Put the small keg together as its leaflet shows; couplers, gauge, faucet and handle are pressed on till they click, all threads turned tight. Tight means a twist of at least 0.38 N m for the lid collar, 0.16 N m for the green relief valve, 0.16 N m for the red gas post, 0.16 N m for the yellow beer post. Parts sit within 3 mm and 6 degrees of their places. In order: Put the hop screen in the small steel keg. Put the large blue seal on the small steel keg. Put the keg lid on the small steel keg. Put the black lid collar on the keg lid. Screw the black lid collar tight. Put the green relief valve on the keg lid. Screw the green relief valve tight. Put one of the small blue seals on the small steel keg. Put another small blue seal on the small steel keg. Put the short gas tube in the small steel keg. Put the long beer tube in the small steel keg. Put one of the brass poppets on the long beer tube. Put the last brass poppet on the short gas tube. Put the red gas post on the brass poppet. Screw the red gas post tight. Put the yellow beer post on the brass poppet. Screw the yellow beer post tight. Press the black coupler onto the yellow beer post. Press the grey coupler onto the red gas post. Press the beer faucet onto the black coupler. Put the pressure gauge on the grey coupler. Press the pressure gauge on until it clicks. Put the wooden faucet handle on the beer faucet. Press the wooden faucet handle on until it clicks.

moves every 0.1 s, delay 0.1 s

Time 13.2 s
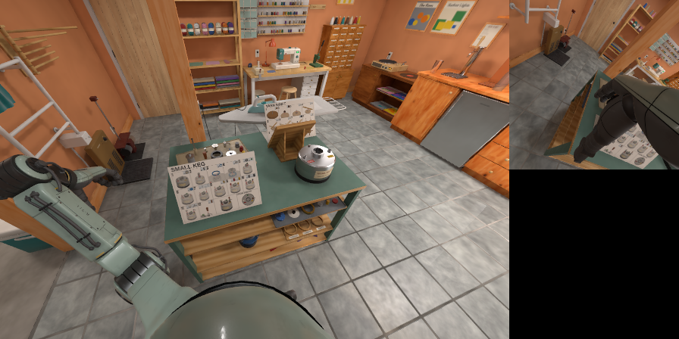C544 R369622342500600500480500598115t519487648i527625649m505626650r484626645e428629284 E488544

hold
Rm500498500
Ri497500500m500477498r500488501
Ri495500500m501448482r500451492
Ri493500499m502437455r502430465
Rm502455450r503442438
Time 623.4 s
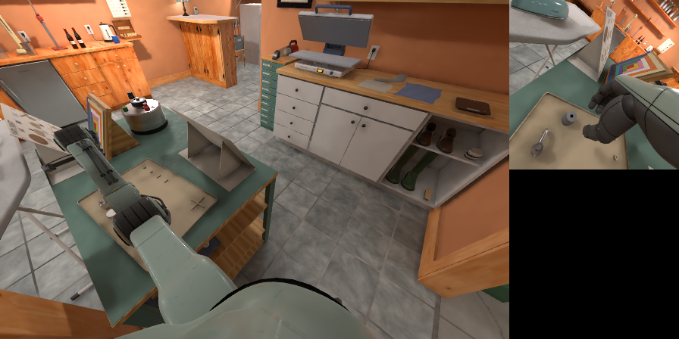C545 R340633374498600502425498566038t520528649i531585650m508585650r487548579e431599304 E521545

R486519491
R494515496
R498509498
hold
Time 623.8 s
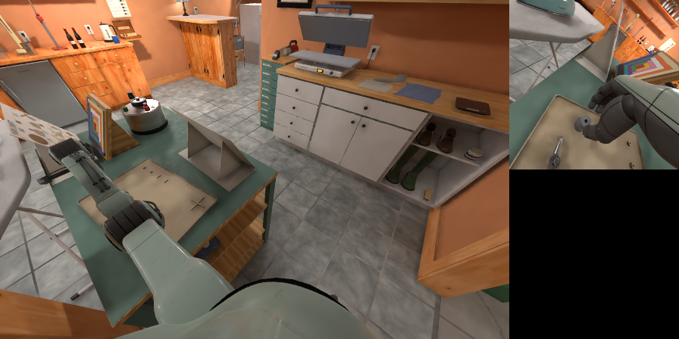C545 R335641371498600502425497566038t520528649i531585650m508585650r487548579e429599301 E521545

hold
hold
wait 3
R501506501
R501512501
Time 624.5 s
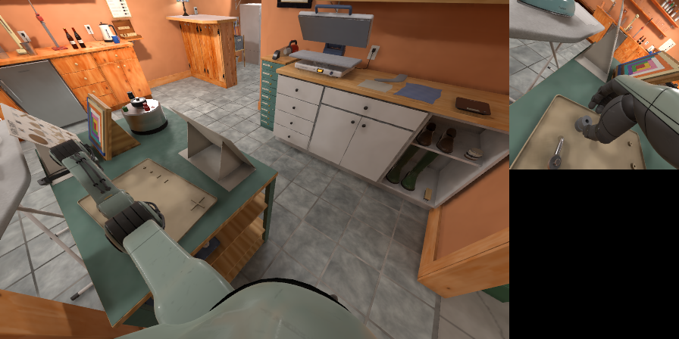C545 R334641370498600502425497566038t520528649i531585650m508585650r487548579e429599301 E521545

R500515501
R500515500
R501513499
R500509500
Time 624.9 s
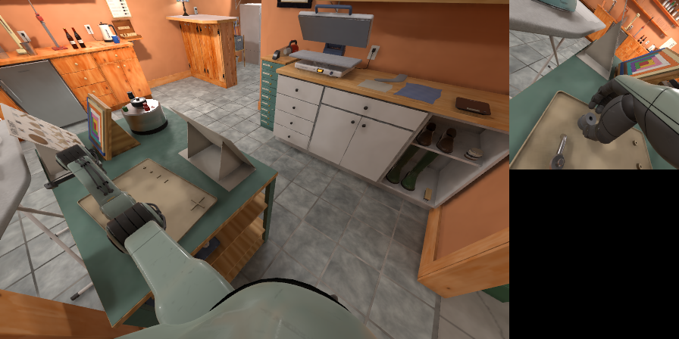C545 R335647371498600502425497566038t520528649i531585650m508585650r487548579e429601301 E521545

R500504500
hold
hold
Rt500506500i500496500m500496500
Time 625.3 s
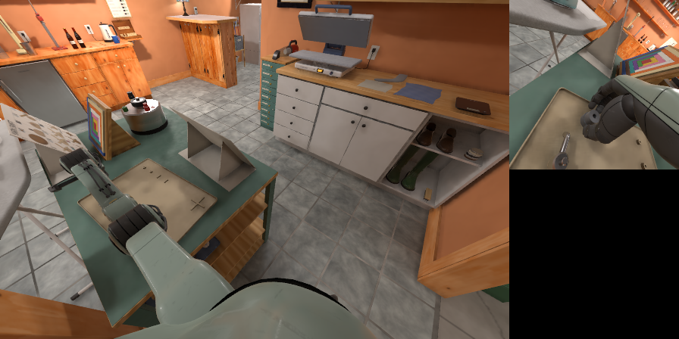C545 R335650371498600502425497566038t520528649i531584650m508585650r487548579e430602300 E521545

Rt500507500i500494500m500495500
Rt500507500i500494500m500495500
Rt500506500i500494500m500495500
Rt500505500i500494500m500495500
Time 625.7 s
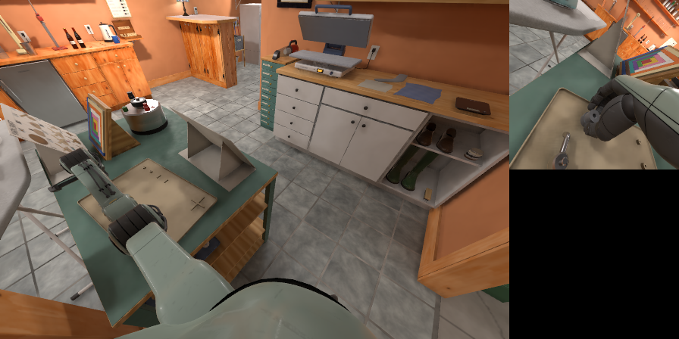C545 R335650371498600502425497566027t520534649i531579650m508580650r487548579e429602300 E521545

Rt500501500i500499500m500495500
R500500500t500504498i499497499m500499499
Rt501511497i499495498m500498498r500500499
Rt501514496i499494498m500497498r500500496
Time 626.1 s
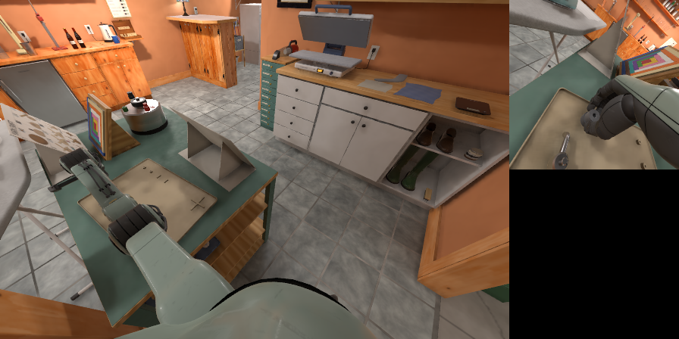C545 R335649371498600502425497566023t519535649i531577650m508576650r487548579e429602301 E521545

Rt501512497
Rm500495498r500500496
Ri499493498r500500497
Rr500500497
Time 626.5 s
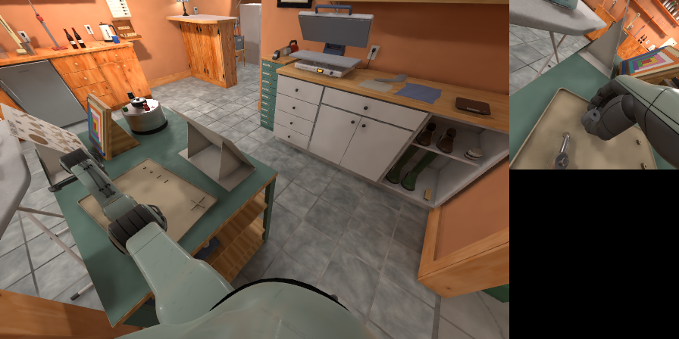C545 R335650371498600502425497566021t519537649i531576650m508577650r487548575e429602300 E521545

Rt502512497r500501497
Rr500501497
R503492502t502513497r500501497
R507479505m500494498r500501497
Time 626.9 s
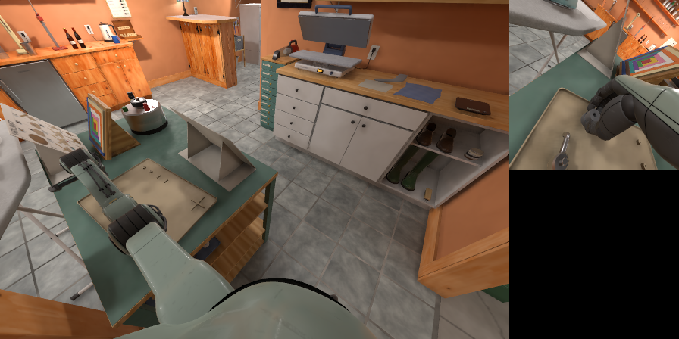C545 R335650371498600502425497566021t519537649i531576650m508577650r487549571e429602300 E521545

R515468510i499492498
R524463516r500502498
R530463520t502515496m500493498
R532463521
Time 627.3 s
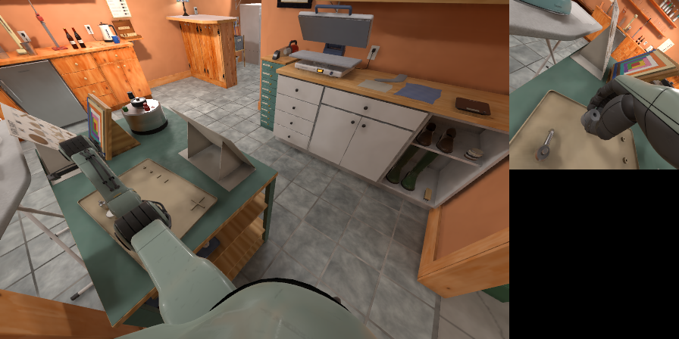C545 R341637375497600503425496566021t519537649i531576650m508577650r487551568e432602304 E521545

R532463522
R532464522i498491498
R533465522
R533465523500501500500
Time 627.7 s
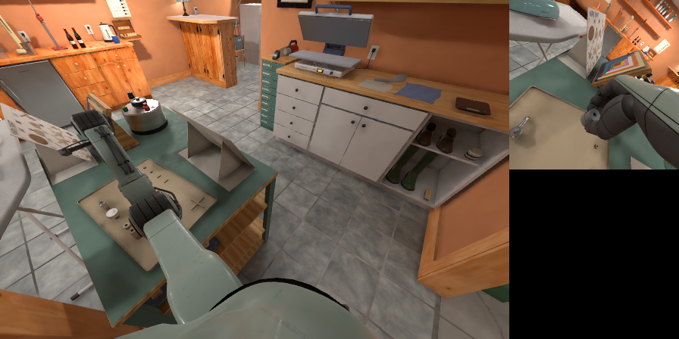C545 R355621385497600503425496566021t519537649i531576650m508577650r487552567e438600311 E521545

R533465523
R534467522
R534466523
R533466523
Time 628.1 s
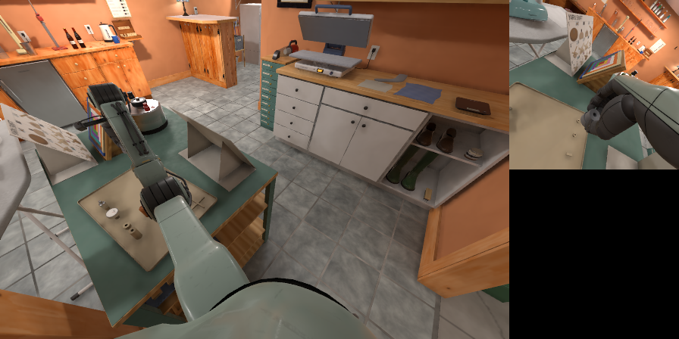C545 R370606395497600503426496567020t519537649i531576651m508577650r487552567e444593319 E521545

R533466522499501499500
R533466522
R533466523
R534466523
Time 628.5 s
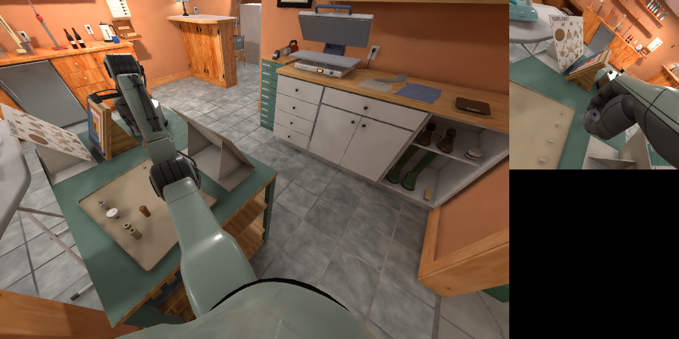C545 R385590405498600502426497568020t519537649i531576651m508577650r487552567e451582327 E521545

R534466522
R533466522
R530469520501501500500
R525474517
